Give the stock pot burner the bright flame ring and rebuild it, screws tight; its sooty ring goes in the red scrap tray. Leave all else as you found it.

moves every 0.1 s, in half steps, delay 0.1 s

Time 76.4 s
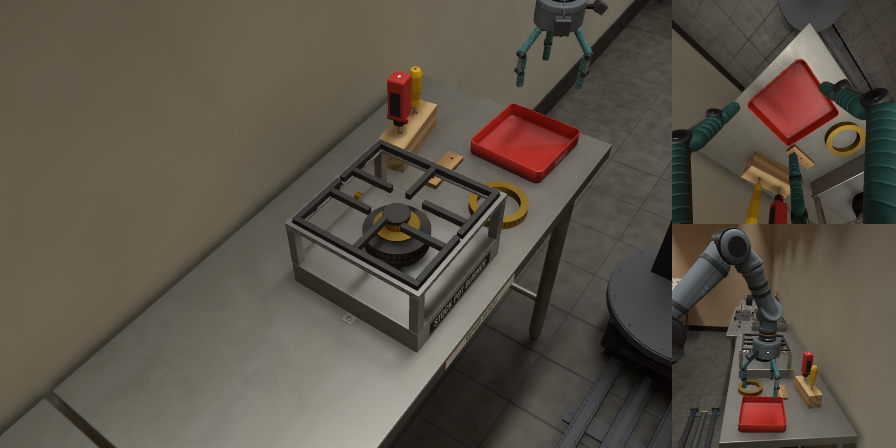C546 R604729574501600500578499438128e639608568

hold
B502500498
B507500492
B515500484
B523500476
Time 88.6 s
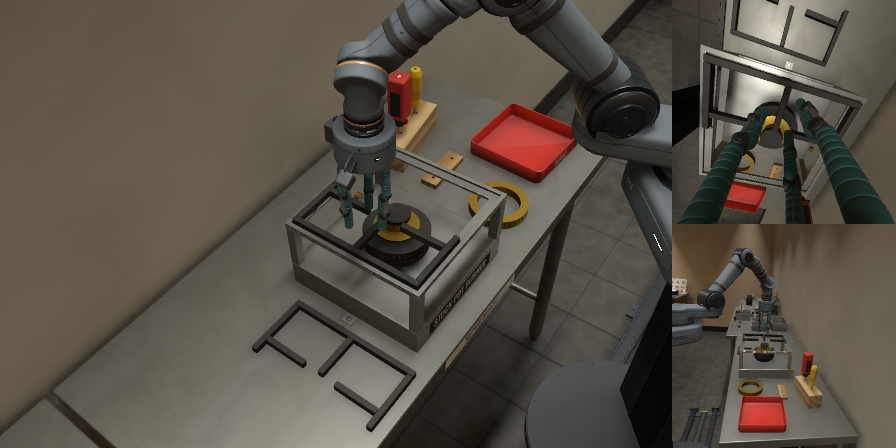C546 R500718461500600499407499464050e548609462

R500508502
R500504502
hold
hold
hold
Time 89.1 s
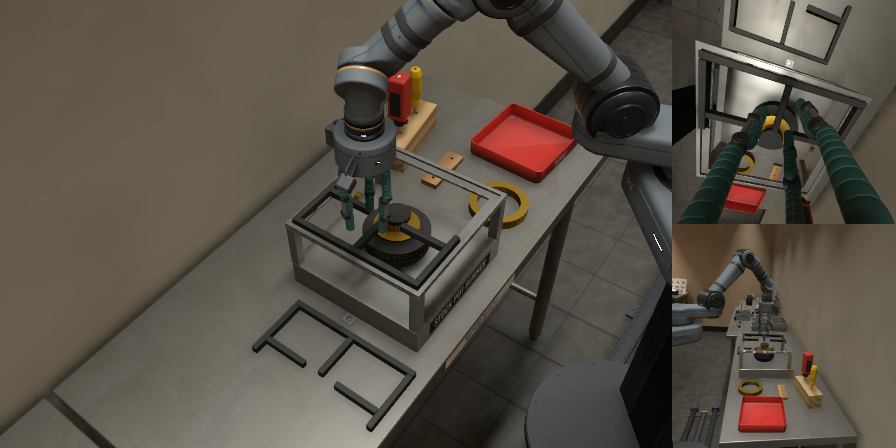C546 R500720462500600500407500464050e547610462

hold
R500518500
R500534500
R500542500
R500536500
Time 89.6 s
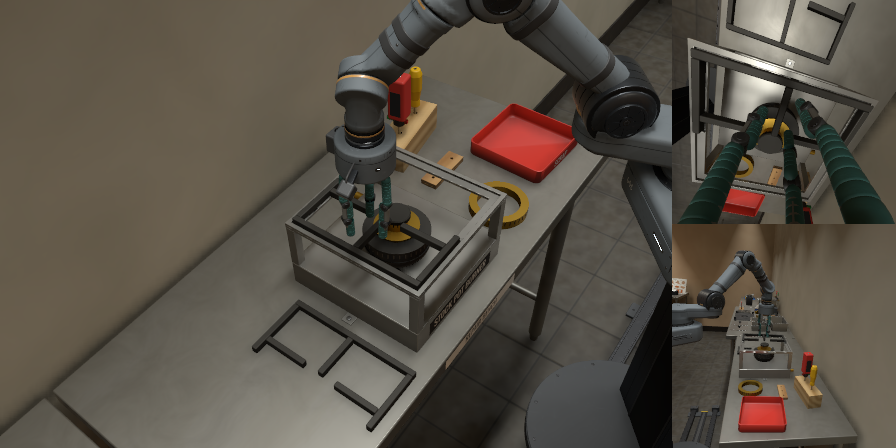C546 R500725462500600500407500464050e546612462

R500522500
hold
hold
R500500500500498500460
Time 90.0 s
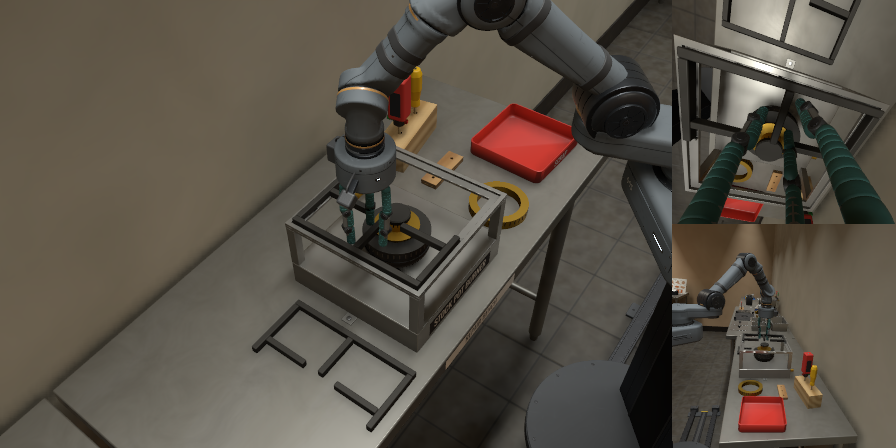C546 R500729462500600500407500464050e543614462

R500500500500498500460
R500500500500500500460
R500500500500500500463
hold
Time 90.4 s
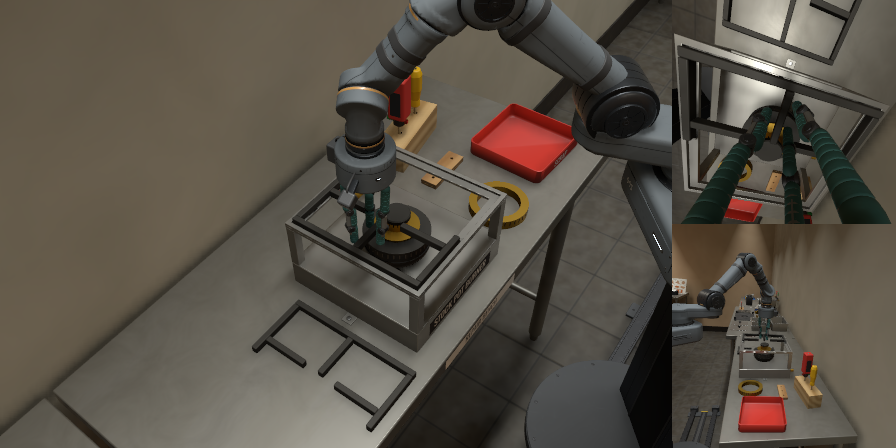C546 R501729462500600500407500463034e543614462

hold
hold
hold
hold
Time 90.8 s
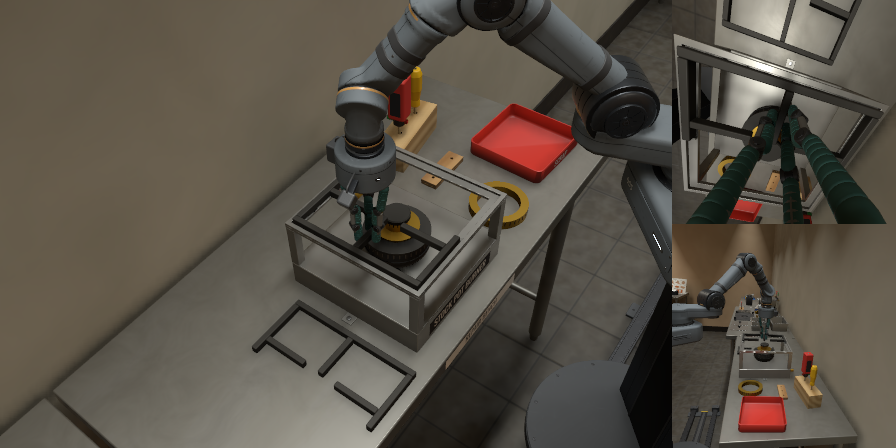C546 R500729462500600500407500463021e543614462

hold
R500480500
R499462496
R490452480
R479456457
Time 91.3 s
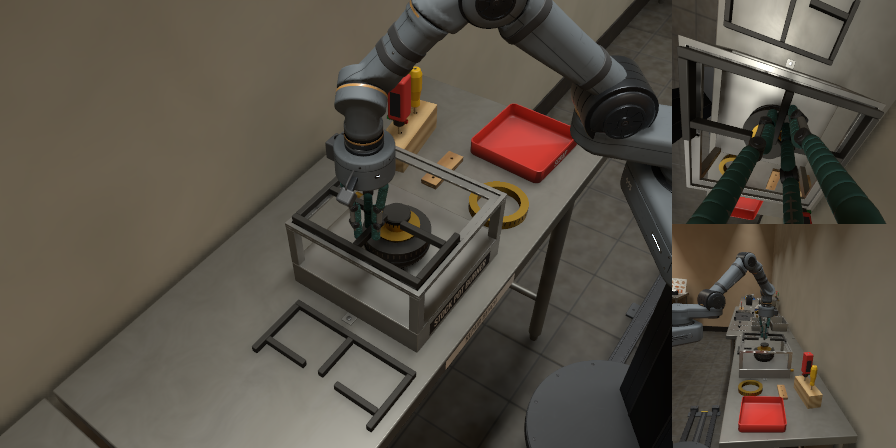C546 R500726461500600500407500463020e545613462

R460456424
R447462398
R442472381500500502500
R442488381
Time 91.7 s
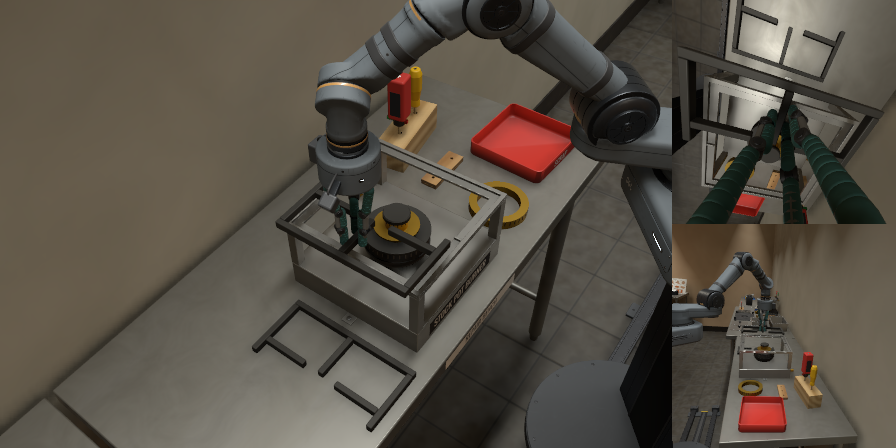C546 R493718447501600500407501463020e543614453

R446518394
R451552410
R466586440
R479608465
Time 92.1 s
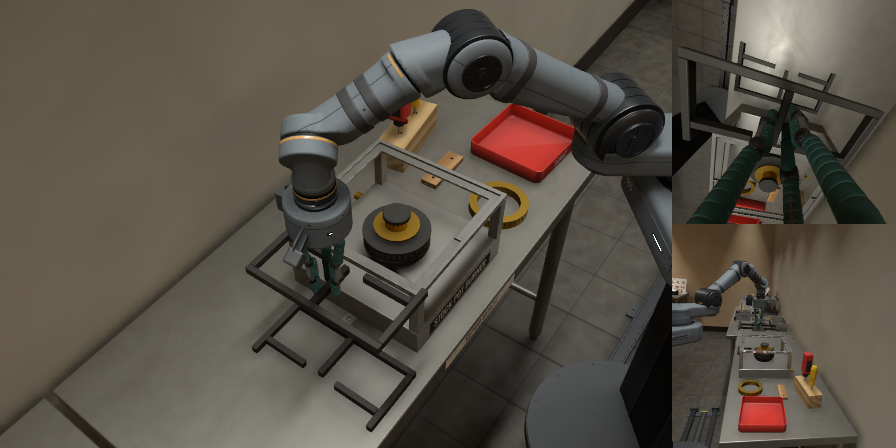C546 R481723424501600501407501464020e533626437

R491620487
R498620498
R499608504
R500590502
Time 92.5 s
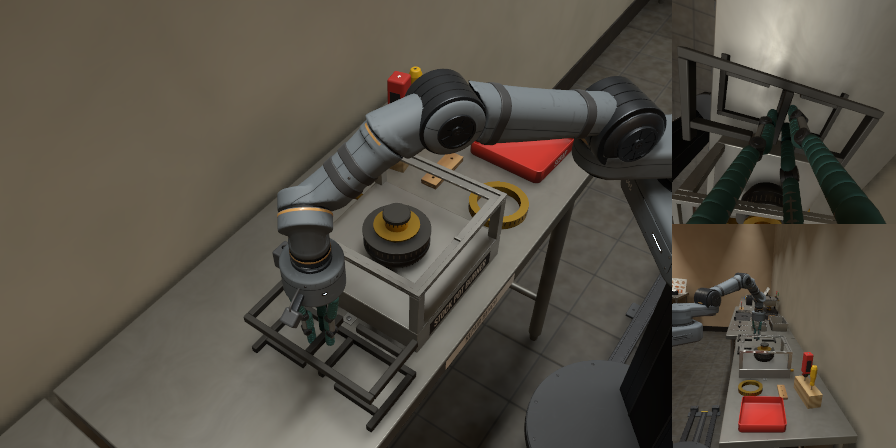C546 R478749419500600500407501463020e526643432

R500558502
R500532502
R498510502
R500508502500500500521
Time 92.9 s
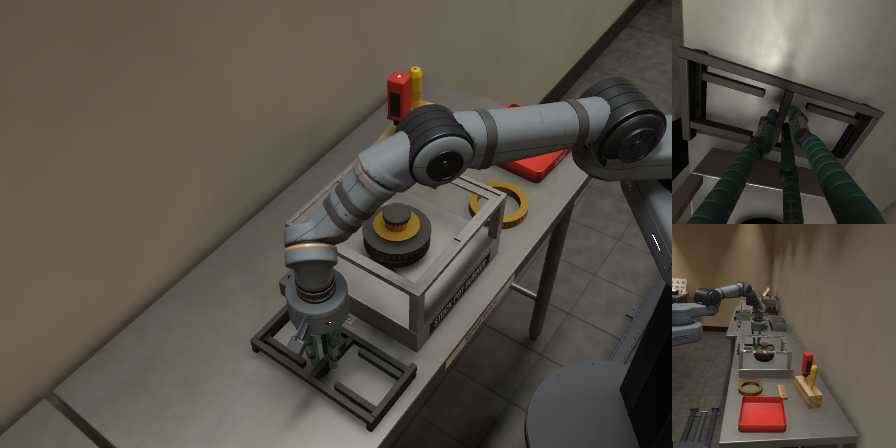C546 R479765419500600500407500463020e524655431

hold
R502500502
hold
hold
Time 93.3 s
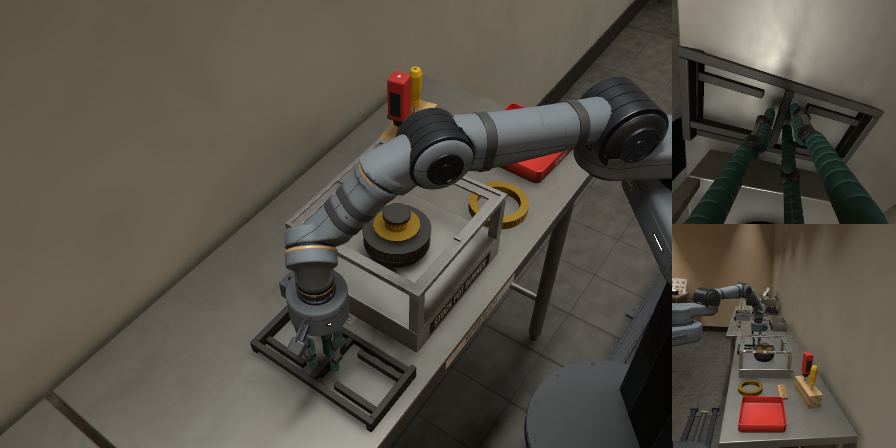C546 R478766420500600500407500463033e524656431

hold
hold
hold
R500476500
R500446500500500500540
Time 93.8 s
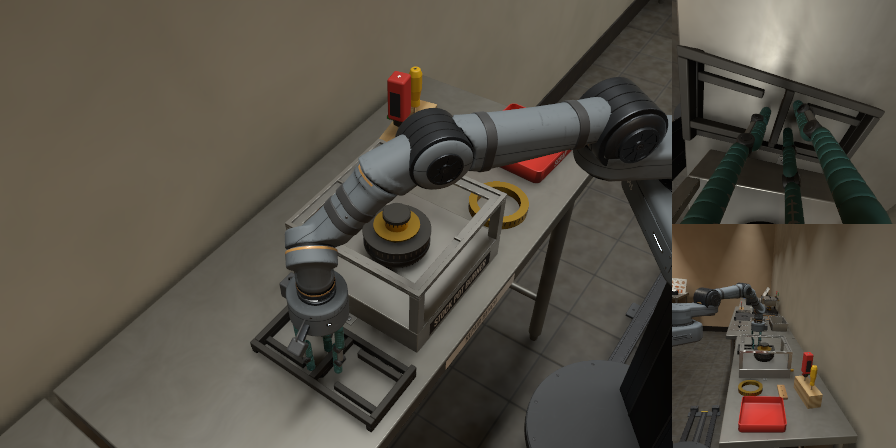C546 R479766420500600500407500463041e524656431

R500410500500500500540
R505386503500500500540
R511374512500500500540
R520378529500500498540
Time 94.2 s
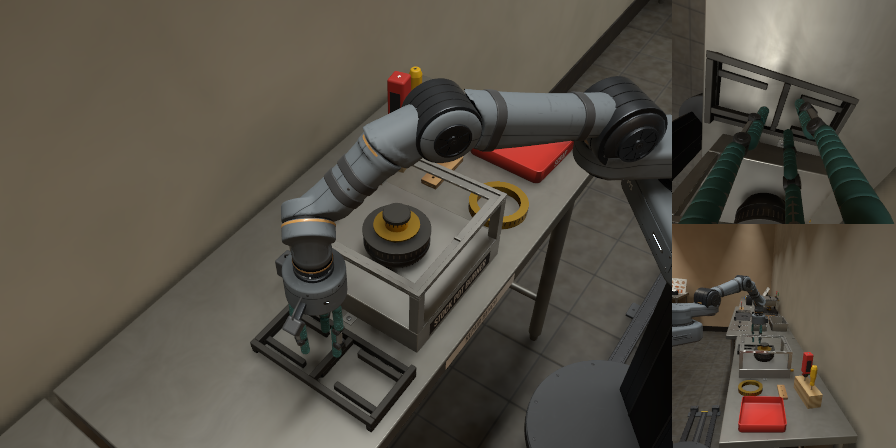C546 R478749420499600500407499463052e527642432

R534394557500500498540e538416549
R549416580502500498540e550418566
R563450602e549428574
R569478611e545442575
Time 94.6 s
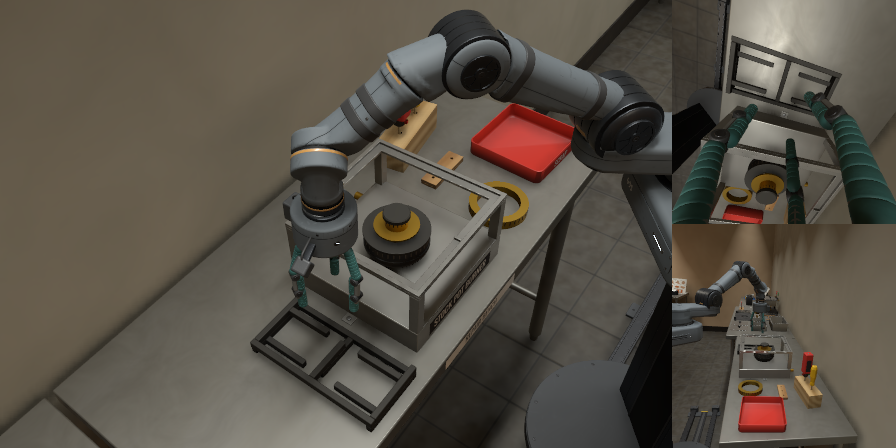C546 R485726430499600500407499463087e536622442

R571496612
R569504613
R570512615
R569520613
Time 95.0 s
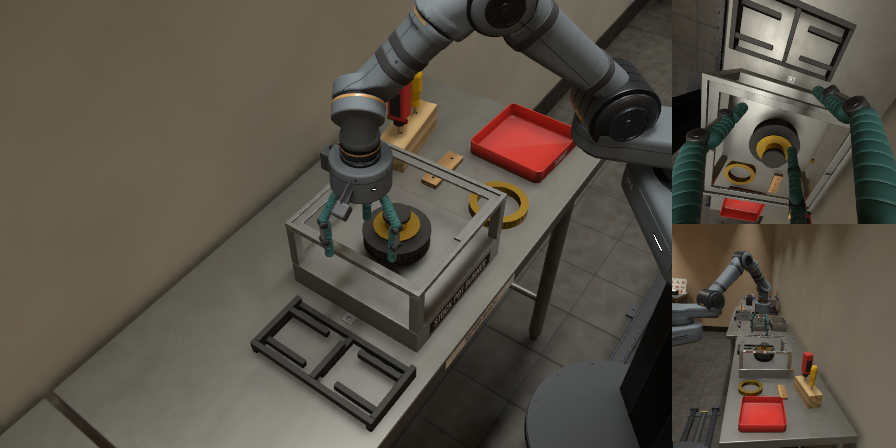C546 R500724454499600500407499463109e546612458

R560530594
R547536574
R529534545
R514528520
